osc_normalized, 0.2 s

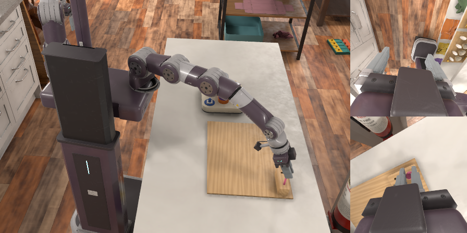R -163 -819 116, -5 -42 -90, -99 12 0, 17. L 434 353 288, 0 0 -100, 0 -100 0, 94. Base. Camera -1220 -594 1219, 75 16 -64, 22 -98 1

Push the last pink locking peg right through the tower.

[-0.004, -0.002, 0.093, 0.000, 0.000, 0.000, 0.80, 0.000, 0.000, 0.000, 0.000, 0.000, 0.000, -1.00, 0.000, 0.000, 0.000]
